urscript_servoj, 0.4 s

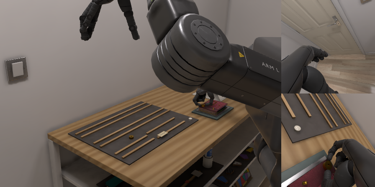R joints -44 38 64 84 84 -66 -52, 130 -677 37, 0 0 -100, 100 -8 0, 11, tips 14 29 107, 22 65 108, 6 44 69, -10 41 62, -21 40 56. L joints 112 22 -61 88 74 -112 59, 466 82 531, 0 0 -100, -100 0 0, 96, tips 15 12 123, 21 -106 124, 4 -106 125, -13 -107 122, -28 -104 102. Torso joints 360. Base. Camera 331 787 646, 8 -93 -35, -100 -9 0
servoj([-0.7716, 0.6608, 1.1108, 1.4603, 1.4600, -1.1509, -0.9070]) # right
rq_move(226) # right
set_thumb([0.014, 0.029, 0.107]) # right
set_index([0.022, 0.065, 0.108]) # right
set_middle([0.006, 0.044, 0.069]) # right
set_ring([-0.010, 0.041, 0.062]) # right
set_little([-0.021, 0.040, 0.056]) # right
servoj([1.9474, 0.3911, -1.0621, 1.5383, 1.2870, -1.9497, 1.0290]) # left
rq_move(0) # left
set_thumb([0.015, 0.012, 0.123]) # left
set_index([0.021, -0.106, 0.124]) # left
set_middle([0.004, -0.106, 0.125]) # left
set_ring([-0.013, -0.107, 0.122]) # left
set_little([-0.028, -0.104, 0.102]) # left
set_torso([0.360])
set_base([0.000, 0.000, 0.0000])

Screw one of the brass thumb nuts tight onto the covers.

rq_move(255) # right
set_thumb([0.009, 0.037, 0.106]) # right
set_index([0.026, 0.055, 0.107]) # right
set_ring([-0.010, 0.041, 0.061]) # right
set_little([-0.022, 0.040, 0.055]) # right
set_base([0.000, 0.000, 0.0001])
